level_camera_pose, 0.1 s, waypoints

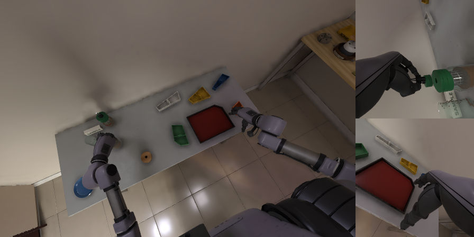R 334 748 274, 0 100 0, -43 0 90, 96, tips 15 -12 123, 26 105 124, 5 106 125, -16 106 122, -40 102 103. L -376 713 175, -62 55 57, -59 15 -79, 7, tips 15 -32 124, 22 -62 125, 5 -45 63, -12 -43 56, -28 -41 51. Base. Camera 895, 0 93 36, 100 0 0
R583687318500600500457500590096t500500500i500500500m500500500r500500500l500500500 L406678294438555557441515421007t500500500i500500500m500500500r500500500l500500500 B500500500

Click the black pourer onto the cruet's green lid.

L406679294437543564430503429000t507467485i497532484l500501501
